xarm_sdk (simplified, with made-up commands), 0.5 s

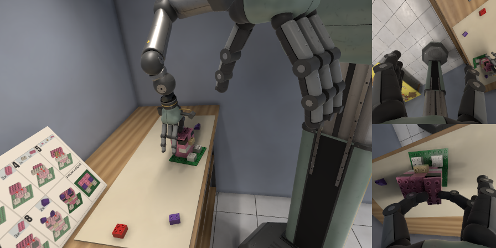R 293 -423 123, -15 -8 -99, 86 48 -17, 17, tips 0 -20 129, 23 89 139, 0 15 131, -23 88 140. L 440 51 453, 0 0 -100, 0 -100 0, 126, tips 0 76 145, 23 -74 147, 0 -74 147, -23 -74 147. Base. Camera 673 204 555, -50 -73 -46, -79 60 -11
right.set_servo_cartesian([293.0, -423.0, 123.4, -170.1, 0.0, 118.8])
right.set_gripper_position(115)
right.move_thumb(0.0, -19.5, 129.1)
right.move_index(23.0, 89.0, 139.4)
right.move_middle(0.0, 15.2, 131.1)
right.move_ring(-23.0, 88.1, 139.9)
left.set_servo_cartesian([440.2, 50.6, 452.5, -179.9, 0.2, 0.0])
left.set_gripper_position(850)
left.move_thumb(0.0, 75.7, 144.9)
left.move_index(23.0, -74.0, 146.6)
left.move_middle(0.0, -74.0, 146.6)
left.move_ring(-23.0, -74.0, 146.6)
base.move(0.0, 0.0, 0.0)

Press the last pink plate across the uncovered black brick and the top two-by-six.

right.set_servo_cartesian([292.2, -423.6, 114.1, -170.1, 0.0, 118.8])
right.set_gripper_position(14)
right.move_thumb(0.0, -15.1, 127.0)
right.move_index(23.0, 85.4, 141.4)
right.move_middle(0.0, 9.9, 128.4)
right.move_ring(-23.0, 85.1, 141.4)
left.set_servo_cartesian([440.0, 50.9, 452.6, -179.9, 0.2, 0.0])
base.move(0.0, -0.1, 0.0)
